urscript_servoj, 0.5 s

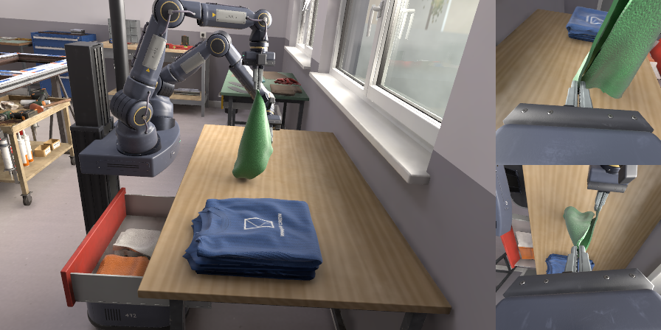R joints -50 35 -36 69 -7 89 -86, 490 -86 1171, 3 -12 -99, 97 25 0, 3. L joints -23 60 -32 84 78 66 -132, 559 -24 941, 7 -84 -53, -100 -8 0, 3. Torso joints 540. Base. Camera 424 -1348 1421, 4 91 -41, 100 -1 7
servoj([-0.8732, 0.6046, -0.6197, 1.2030, -0.1167, 1.5455, -1.4995]) # right
rq_move(249) # right
servoj([-0.3969, 1.0419, -0.5517, 1.4649, 1.3669, 1.1434, -2.2989]) # left
rq_move(248) # left
set_torso([0.540])
set_base([0.000, 0.000, 0.0000])

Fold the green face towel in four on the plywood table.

servoj([-0.7906, 0.5631, -0.5323, 1.2264, -0.1146, 1.5351, -1.8158]) # right
rq_move(255) # right
servoj([-0.4270, 1.0053, -0.6464, 1.4397, 1.2497, 1.1971, -2.2294]) # left
rq_move(252) # left
